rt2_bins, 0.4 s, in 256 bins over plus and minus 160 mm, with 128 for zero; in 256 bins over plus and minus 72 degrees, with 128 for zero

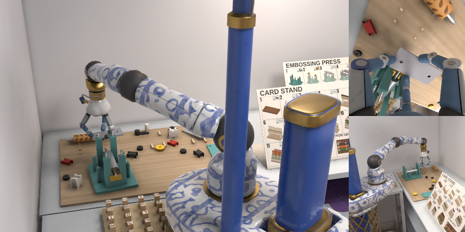R 693 -8 115, 0 0 -100, -43 -90 0, 55, tips 0 -34 140, 32 17 139, -32 16 139. Base. Camera -634 921 935, 64 -64 -43, -71 -70 -1

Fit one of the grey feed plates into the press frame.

0 102 132 181 128 128 157 183 128 128 128 128 128 128 128 128 128 128 128 128
